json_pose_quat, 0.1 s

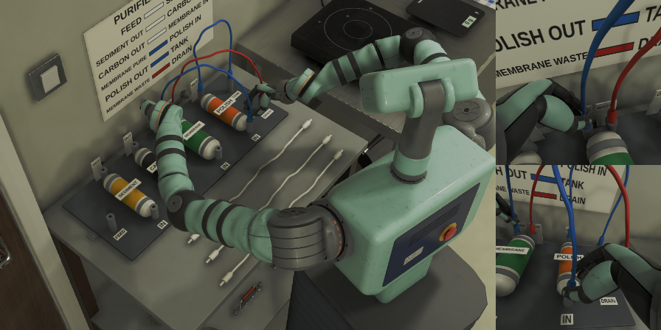R 570 -45 103, 10 57 -82, 99 -17 0, 25, tips 13 20 105, 18 58 105, 3 58 105. L 705 162 102, 27 -51 -82, -89 -46 -1, 4, tips 15 -30 104, 18 -46 105, 3 -48 105. Base. Camera -406 698 1411, 50 -37 -78, -58 -81 2
{"right": {"position": [0.570, -0.045, 0.103], "rotation": [0.194, -0.730, -0.614, -0.230], "gripper": 0.025, "thumb": [0.013, 0.020, 0.105], "index": [0.018, 0.058, 0.105], "middle": [0.003, 0.058, 0.105]}, "left": {"position": [0.705, 0.162, 0.102], "rotation": [0.155, 0.813, -0.498, 0.259], "gripper": 0.004, "thumb": [0.015, -0.030, 0.104], "index": [0.018, -0.046, 0.105], "middle": [0.003, -0.048, 0.105]}, "base": [0.000, 0.000, 0.000]}

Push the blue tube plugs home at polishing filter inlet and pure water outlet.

{"right": {"position": [0.571, -0.047, 0.104], "thumb": [0.014, 0.020, 0.104], "index": [0.018, 0.057, 0.105]}, "left": {"position": [0.705, 0.163, 0.104], "rotation": [0.155, 0.814, -0.497, 0.257], "gripper": 0.025, "thumb": [0.013, -0.020, 0.104], "index": [0.018, -0.059, 0.106], "middle": [0.003, -0.058, 0.105]}}
